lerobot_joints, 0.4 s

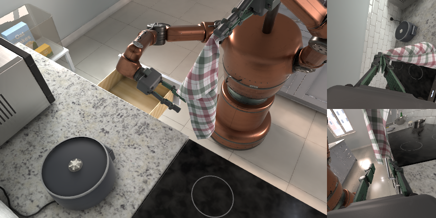R joints 105 66 -54 66 154 -77 -59, 779 -126 1024, -3 95 -31, 100 3 0, 50. L joints 157 41 -76 55 82 -72 -49, 801 -1 1423, 91 -25 -34, -33 8 -94, 1. Torso joints 114. Camera 1342 188 1817, -50 -35 -79, -56 83 -1
{"right_j1.pos": 105.1, "right_j2.pos": 66.2, "right_j3.pos": -53.9, "right_j4.pos": 66.4, "right_j5.pos": 153.6, "right_j6.pos": -77.1, "right_j7.pos": -59.3, "right_grip.pos": 36, "left_j1.pos": 157.3, "left_j2.pos": 40.6, "left_j3.pos": -76.4, "left_j4.pos": 55.4, "left_j5.pos": 81.7, "left_j6.pos": -72.3, "left_j7.pos": -49.2, "left_grip.pos": 1, "t1.pos": 114.4}

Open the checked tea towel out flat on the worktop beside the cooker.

{"right_j1.pos": 102.3, "right_j2.pos": 64.0, "right_j3.pos": -49.4, "right_j4.pos": 68.7, "right_j5.pos": 149.4, "right_j6.pos": -75.2, "right_j7.pos": -56.9, "right_grip.pos": 36, "left_j1.pos": 157.2, "left_j2.pos": 40.7, "left_j3.pos": -76.5, "left_j4.pos": 55.6, "left_j5.pos": 81.7, "left_j6.pos": -72.2, "left_j7.pos": -49.2, "left_grip.pos": 0, "t1.pos": 115.0}
